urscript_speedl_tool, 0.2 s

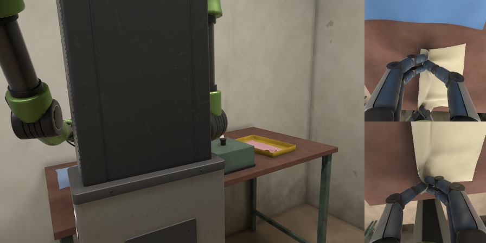R -286 444 869, 2 100 1, 90 -2 44, 0, tips 0 -5 142, 12 7 144, -12 7 145. L -371 444 1040, -1 100 0, 90 1 45, 0, tips 0 5 142, 12 -6 144, -12 -5 144. Base. Camera 474, -1 20 98, 100 4 0

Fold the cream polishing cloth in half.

speedl(in_tool([0.001, -0.045, 0.015, 0.00, 0.00, 0.00]), a=5) # right
rq_move(255) # right
set_thumb([0.000, 0.000, 0.000]) # right
set_index([0.000, 0.000, 0.000]) # right
set_middle([0.000, 0.000, 0.000]) # right
speedl(in_tool([0.001, -0.045, 0.019, 0.00, 0.00, 0.00]), a=5) # left
rq_move(254) # left
set_thumb([0.000, 0.000, 0.000]) # left
set_index([0.000, 0.000, 0.000]) # left
set_middle([0.000, 0.000, 0.000]) # left
set_base([0.000, 0.000, 0.00])
